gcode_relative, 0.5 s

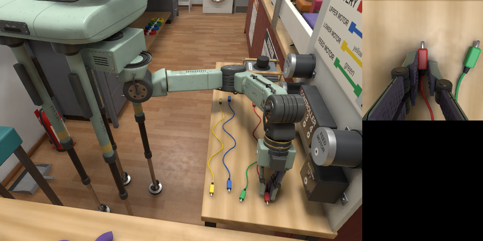R 738 -230 22, 6 -26 -97, -98 -20 -1, 12. Base. Camera 658 -647 598, -29 70 -65, 94 35 -4

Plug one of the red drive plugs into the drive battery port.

G91 G1 X-0.5 Y0.8 Z11.4 A-0.5 B2.9 C7.5 S0.2
